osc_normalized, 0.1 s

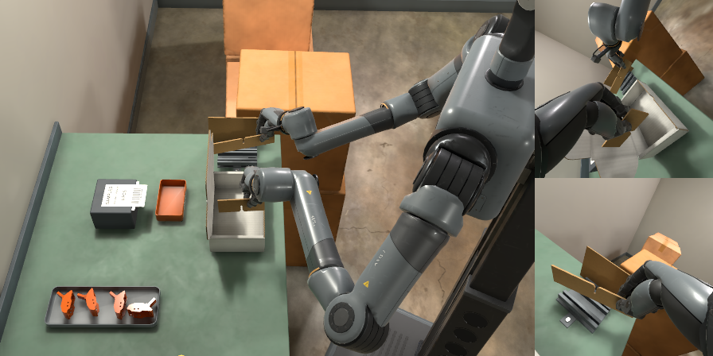R 605 -132 102, 29 6 -96, 65 -75 14, 0, tips 17 39 124, 24 54 124, 6 54 124, -13 41 59. L 488 158 191, 28 14 -95, -46 89 0, 0, tips 16 -40 124, 24 -55 124, 6 -55 125, -14 -43 57. Base. Camera 83 944 1332, 27 -58 -77, -89 -45 3

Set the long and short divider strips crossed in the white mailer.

[-0.041, 0.016, 0.049, 0.000, 0.022, 0.117, 1.00, 0.000, 0.000, 0.000, 0.000, 0.000, 0.000, 0.000, 0.000, 0.000, 0.000, 0.000, 0.000, 0.000, 0.000, 0.000, 0.000, 0.000, 0.000, 1.00, 0.000, 0.000, 0.000, 0.000, 0.000, 0.000, 0.000, 0.000, 0.000, 0.000, 0.000, 0.000, 0.000, 0.000, 0.000]
